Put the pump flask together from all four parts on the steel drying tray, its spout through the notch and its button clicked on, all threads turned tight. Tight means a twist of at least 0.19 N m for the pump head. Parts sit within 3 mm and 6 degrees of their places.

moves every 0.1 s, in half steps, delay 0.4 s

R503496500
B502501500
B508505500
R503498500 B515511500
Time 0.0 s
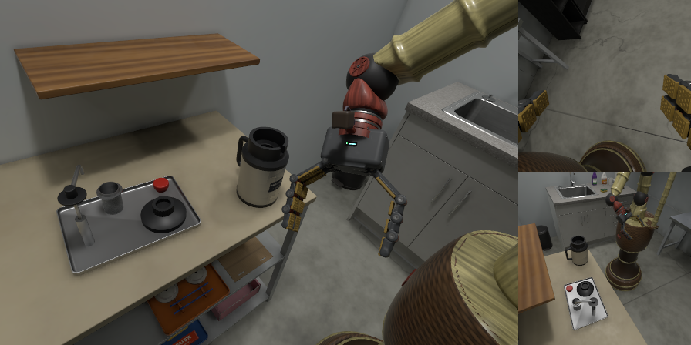C541 R543590310481563425422537551132e622471328

B523517499
B530521499
B537525499
B541528499
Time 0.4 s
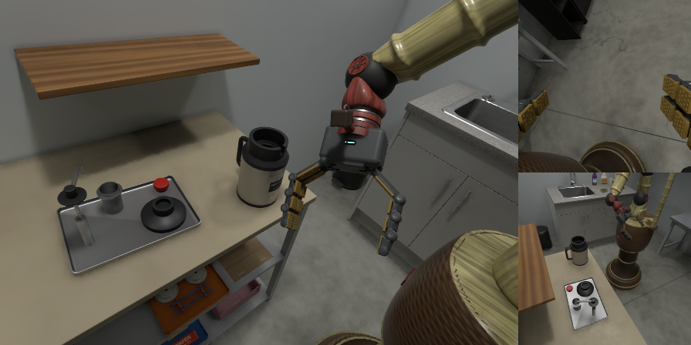C541 R542589311481563425422537551132e620471329

B544530499
B545531499
B544531499
B542529499
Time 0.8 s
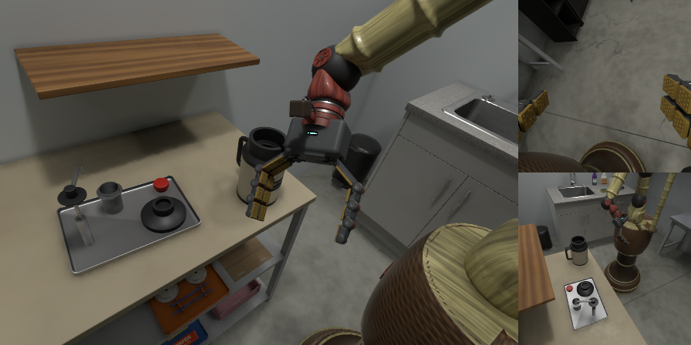C541 R526590315481563425423537551132e606471333

B539526499
B534523499
B527519499
B520514499
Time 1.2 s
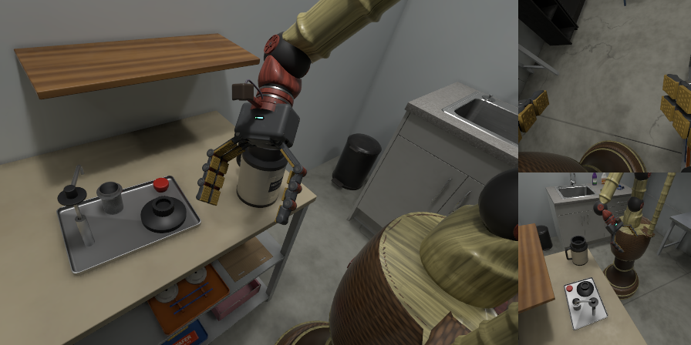C541 R505590321481563425423537551132e587471338

B512508500
hold
hold
hold
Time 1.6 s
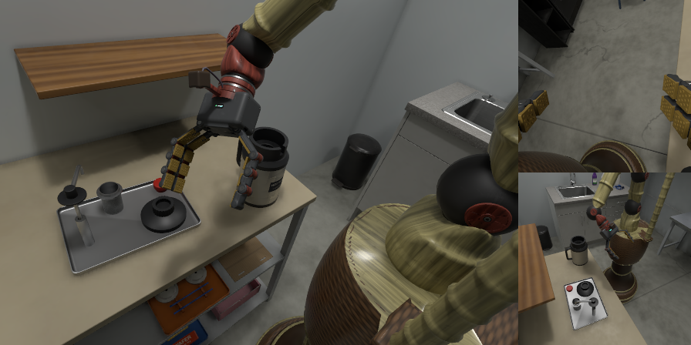C541 R491590326481563425423538551132e571471343

hold
hold
R487508516511502507460
R476516530521504513460
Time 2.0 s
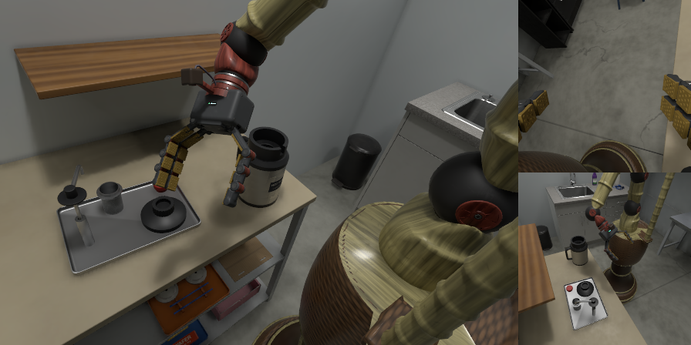C541 R489589327481563425423537551132e568470344

R464524545531506519460
R457530551535508520500
R449534558536508522460
R444538561539506522460
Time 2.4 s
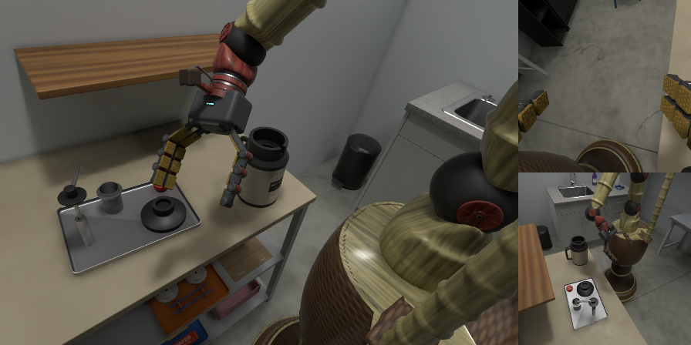C541 R487591329478566428422533554132e567471344

R438542569540506524460
R433546576540506524460
R428550582536504522500
R425552588535502520500
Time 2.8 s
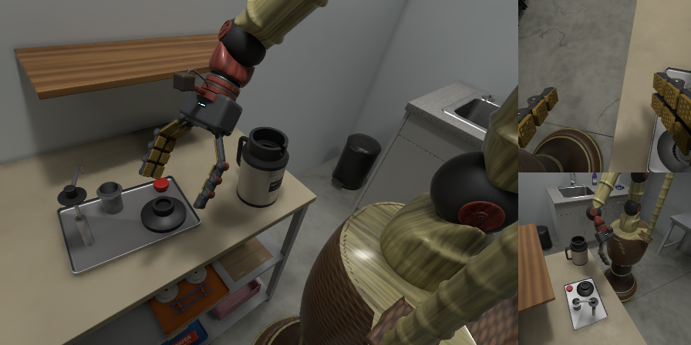C541 R478598339466577445422509562111e568471343

R422554590528500516500
R426552592525498511500
R437546596522498498500
R449538596522496482500
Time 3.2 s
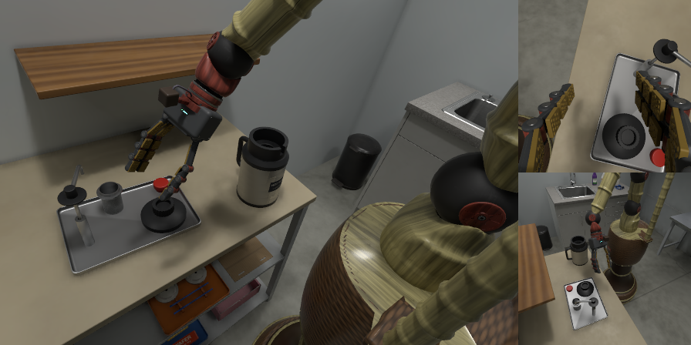C541 R463608354453582467424482562074e563475345

R457528580520496471500
R459528560519496466500
R455532534519498464500
R450536515519498464500
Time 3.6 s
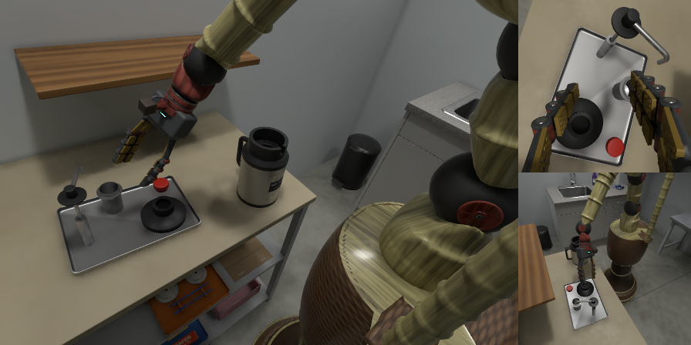C541 R449619373452585479423471556066e550484353

R443540497519496464500
R442542486519496464500
R452544483516498472500
R468542483510500481500
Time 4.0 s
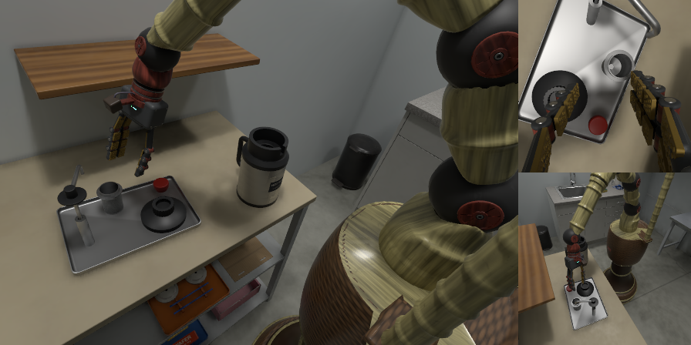C541 R440625384475596488415484551066e534490358

R488526492506500492500
R499506496
hold
R504496499
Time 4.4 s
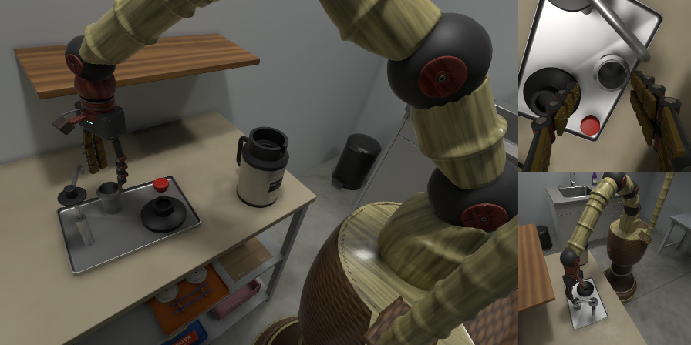C541 R430634383496600498412497548066e516505356

hold
hold
hold
R504494499
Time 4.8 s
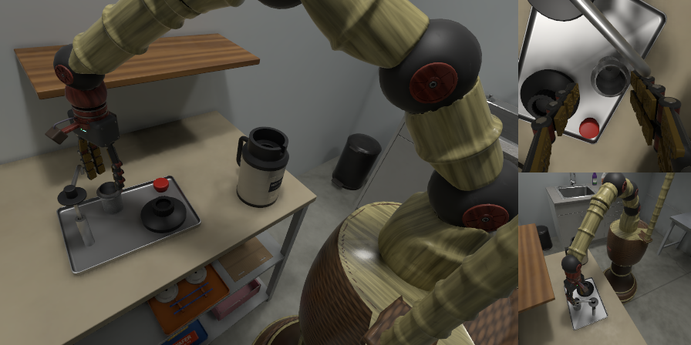C541 R428637381500600501412499548066e513509354

R504492499
hold
hold
hold
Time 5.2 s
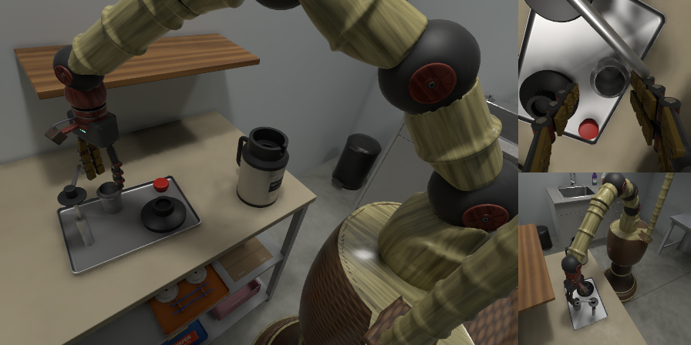C541 R428638381500600501412499548066e513510354

R499516506
R496536511
R496548511
R496542508
R500522503
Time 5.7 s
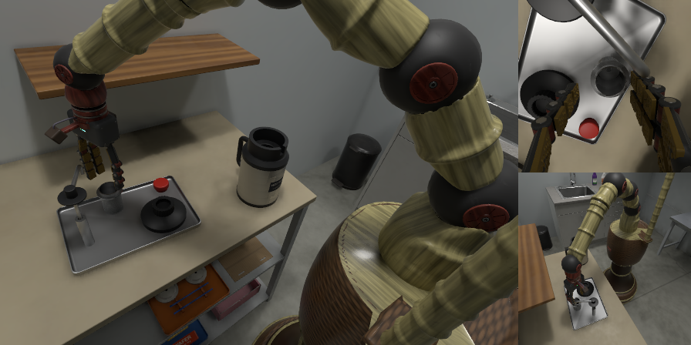C541 R428637381499600501412499548066e513509354

hold
hold
hold
hold
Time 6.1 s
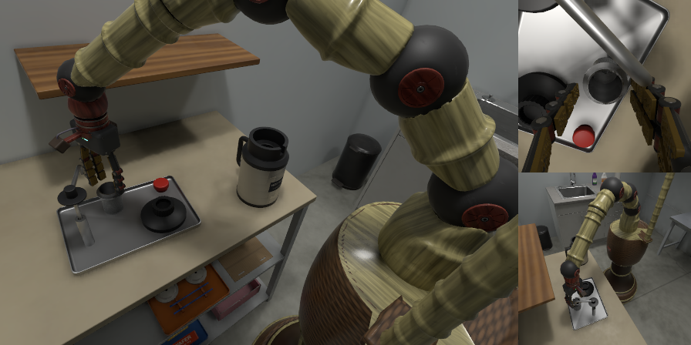C541 R426646383500600500412500548066e510515356

hold
R503496500500500500476
hold
hold
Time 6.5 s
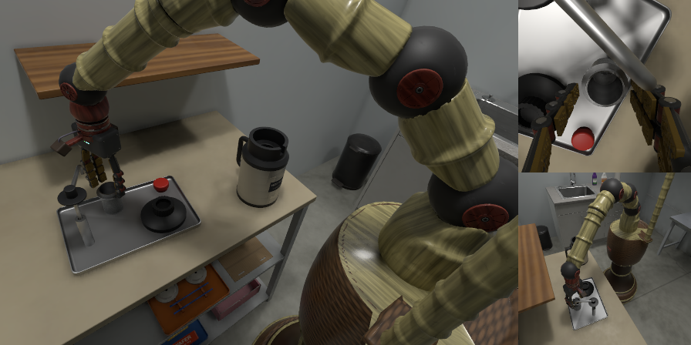C541 R426647383499600501412499548066e509516356

hold
hold
hold
hold
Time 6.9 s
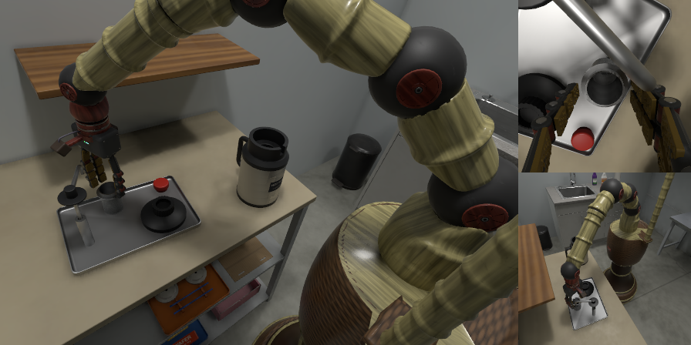C541 R426647384500600501412499548065e509516356

hold
R503490500500500500492
R504464499
R510432502500496500500
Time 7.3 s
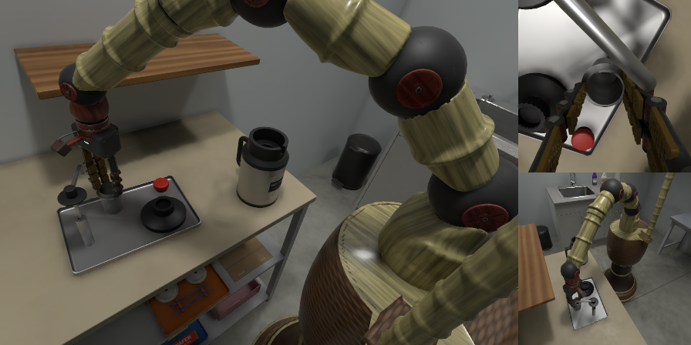C541 R426647384500600501412499548047e509516356

R534410510498488501500
R562408519500480500500
R587414527500472500500
R599420532500468497500
R603426534500466497500
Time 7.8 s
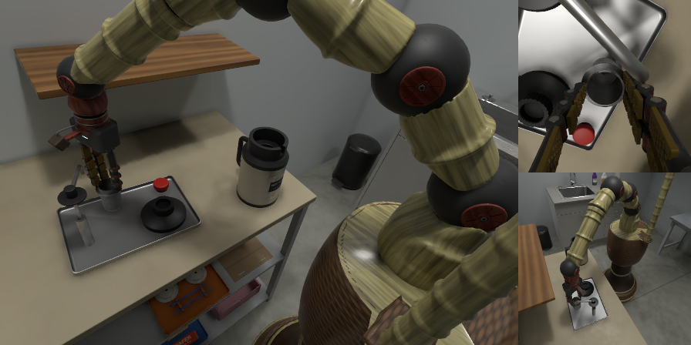C541 R427641384500600501412499547047e511512356

R603426534500464497500
R603424534500464497500
R606422535500464497500
R606424535500464497500
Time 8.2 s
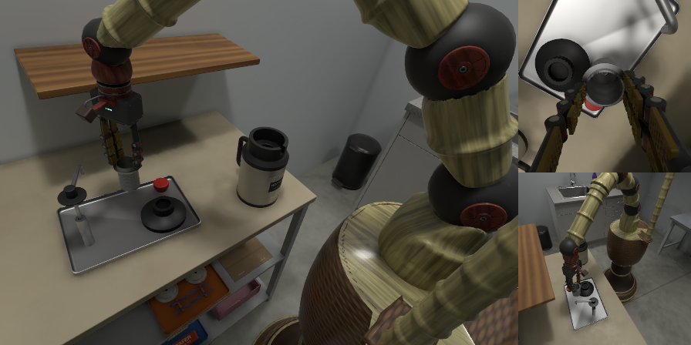C541 R442624388499600500405498531047e525496356

R606424535500464497500
R606428535500464497500
R609430535502464499500
R613440537502464499500
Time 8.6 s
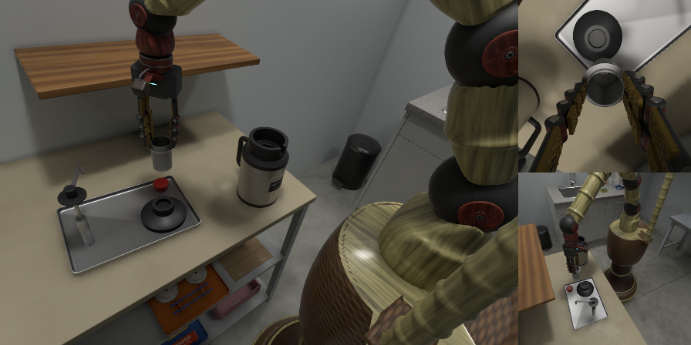C541 R462610395499600500400499507047e542482355

R617448538500464497500
R621460540500462497500
R622470542502462496500
R624484541502462496500
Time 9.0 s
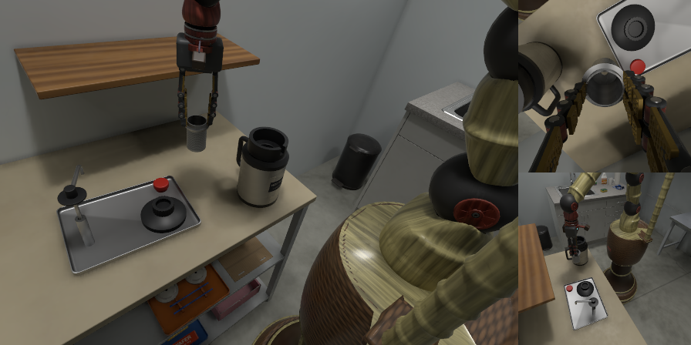C541 R483596401499600500402499482047e560472352

R621494540502464496500
R606502535500470497500
R581504526500478497500
R547502516502488499500
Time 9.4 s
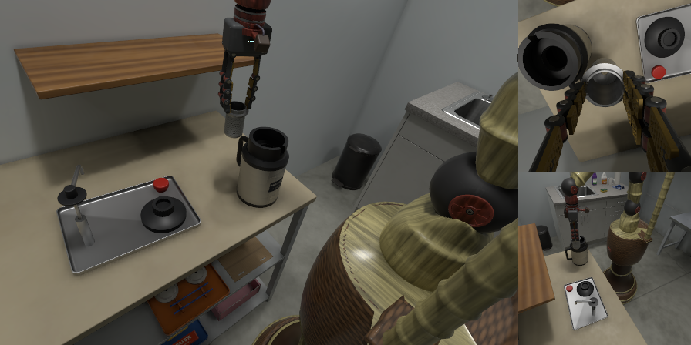C541 R503588408498600500408498461047e576466348

hold
hold
hold
R499528496
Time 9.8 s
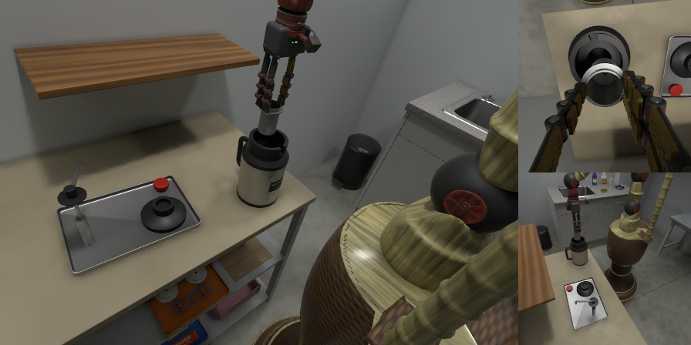C541 R526587415499600500420499440047e584464346

R498558491
R500574490
R499564496500500500500
R503558497
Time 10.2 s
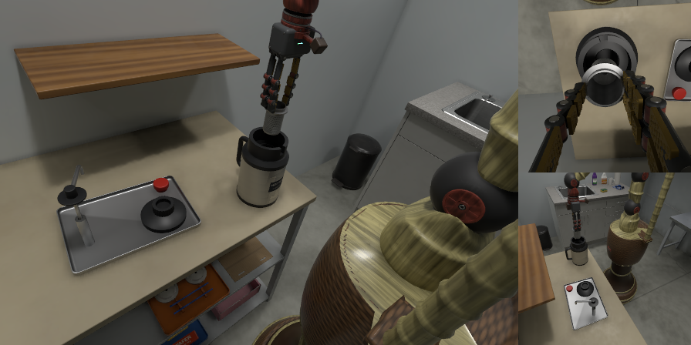C541 R528588416500600501421500438047e585464346

R503558497
R504556499
R504556499
R504548499
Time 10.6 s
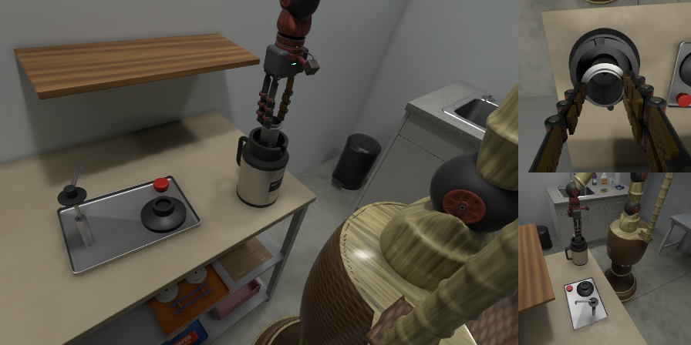C541 R527600414500600500421500438047e580466351

R503542500
R503530500
R504524499
R503510500
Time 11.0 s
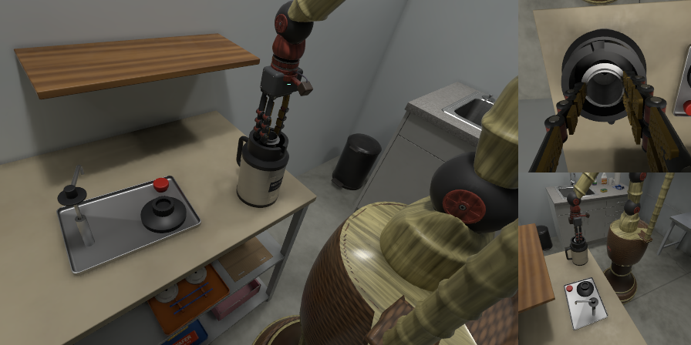C541 R527612414500600500421500438047e576470356

R502502499
hold
hold
R503498500
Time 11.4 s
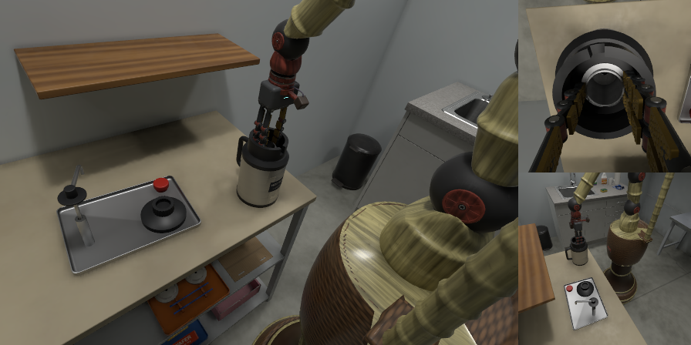C541 R528620414500600500421500438047e573472360

hold
hold
hold
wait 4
R503496500500500500510
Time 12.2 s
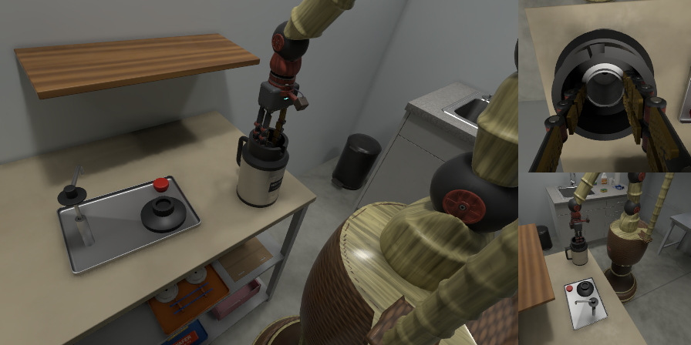C541 R527620414500600500421500438047e572473360

R503496500500500500504
hold
hold
hold
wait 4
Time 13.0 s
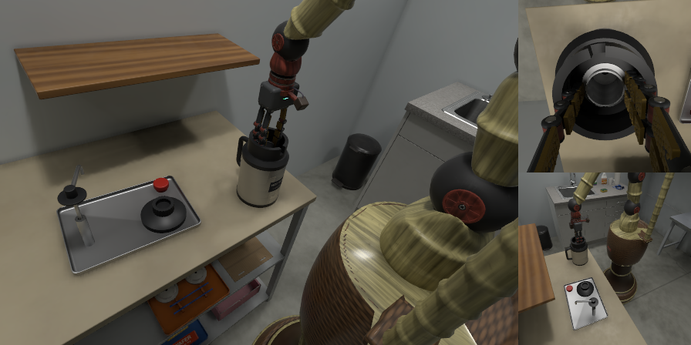C541 R528620415500600500421500438051e572473360

hold
R504498499
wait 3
R503466497
R500436497501498502500
R485422489505488503500
R473438476508474506500
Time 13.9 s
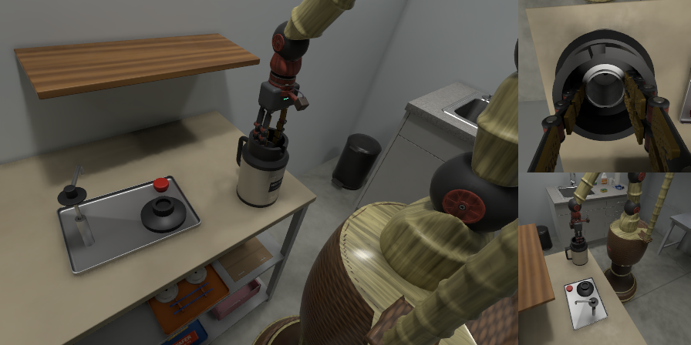C541 R528620414500600500421500438051e573473360

R451462465516460510500
R437482458520450512500
R429494452523444512500
R429496452525444511500
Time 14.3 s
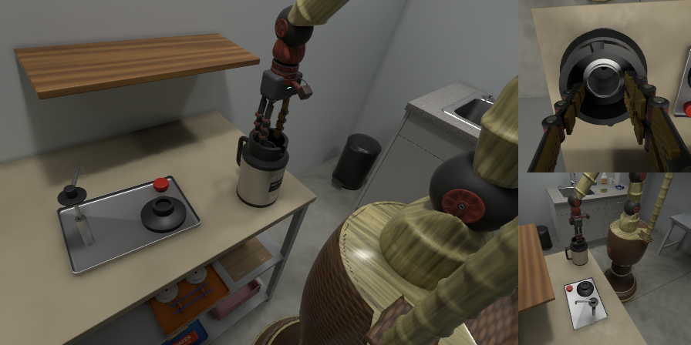C541 R527611413499600502423500436051e577469354

R431496451526444507500
R431496451528444506500
R428494450527444504500
R430496449528444503500
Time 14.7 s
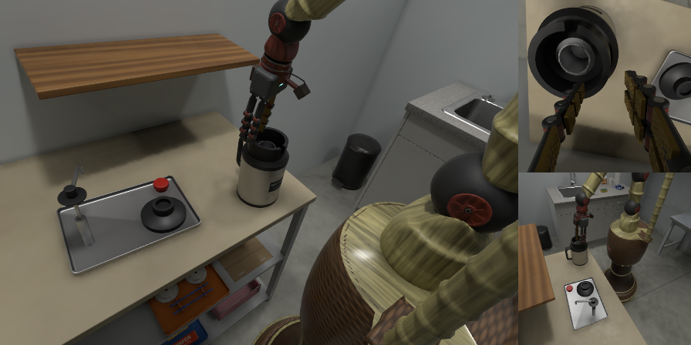C541 R515606406490599513447506416051e579467346

R428496450528444500500
R428496448529446497500
R428494448528446493500
R427494446528446490500
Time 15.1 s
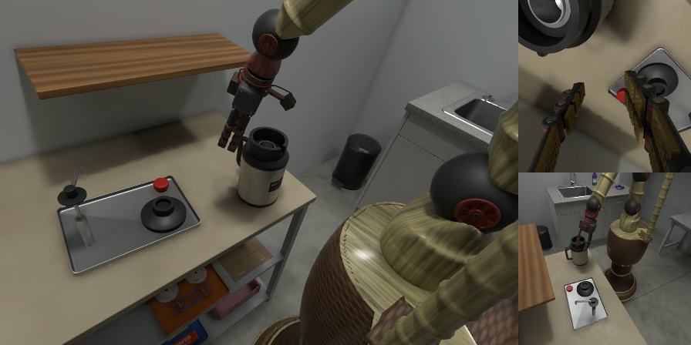C541 R500606396479595525482522404051e578467340

R427494449530446489500
R426496447528446487500
R427496446527448486500
R427494446526448484500
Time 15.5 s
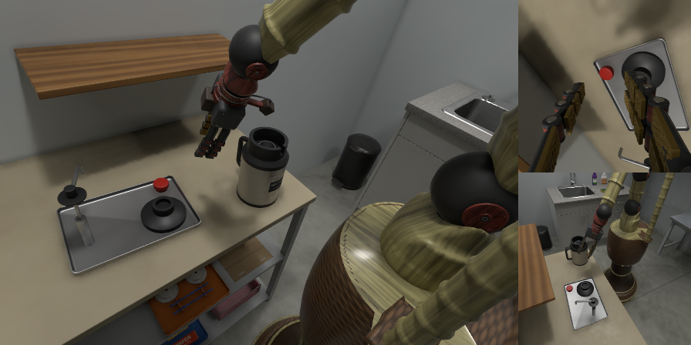C541 R485606386471589534519541411051e575470336

R426494447526448481500
R426494447525448480500
R425498450522448477500
R427500452518448475500
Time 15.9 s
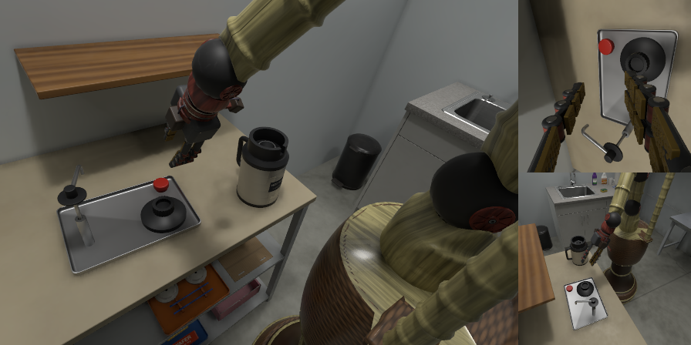C541 R469605376466585540553552434051e567473333

R427504459509450470500
R428506466498454466500
R434510477489460465500
R441512481482464466500
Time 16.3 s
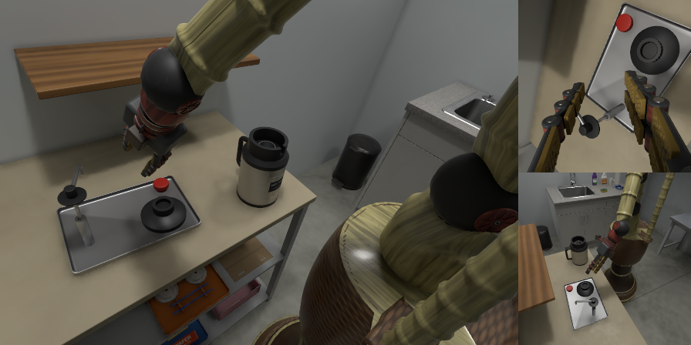C541 R454605366464583542580551467051e555475330

R449514485478466467500
R451512488475466469500
R453514490474468472500
R454512488474468475500
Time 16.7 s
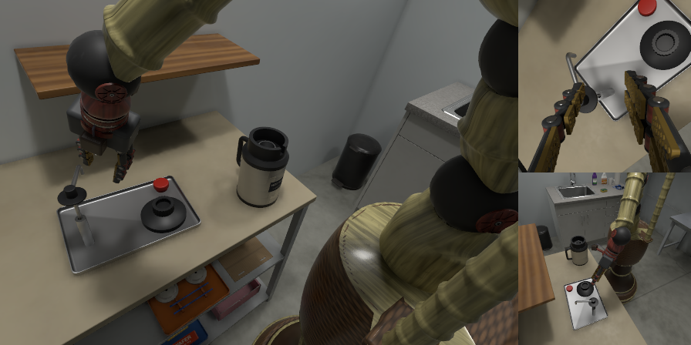C541 R439607359473591532595530495051e540479331

R463520489478474479500
R475526492483482486500
R490520498489490493500
R499504498
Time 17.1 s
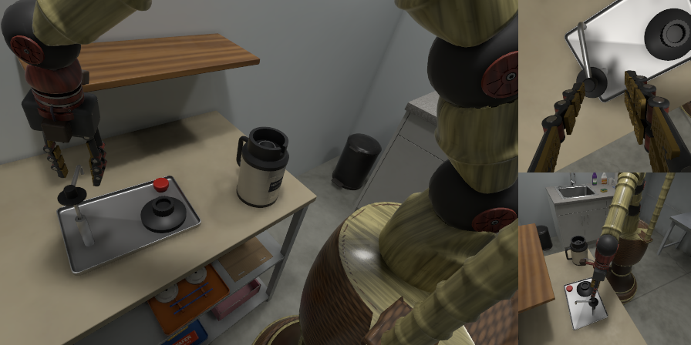C541 R428610356489599512599509514051e526489336

hold
hold
hold
R503514503
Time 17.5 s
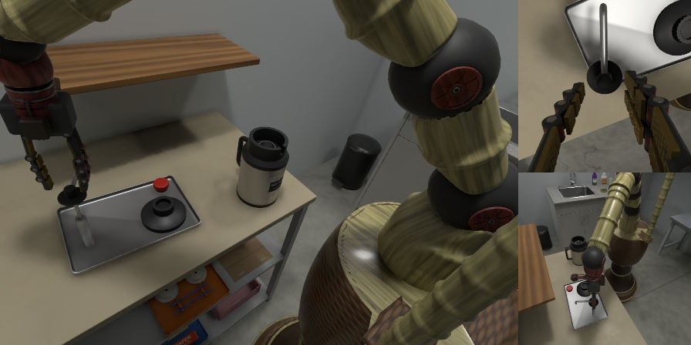C541 R421616355501600499596500527051e515499340

R504528505500498500500
R507536505
R506528501
R504516499
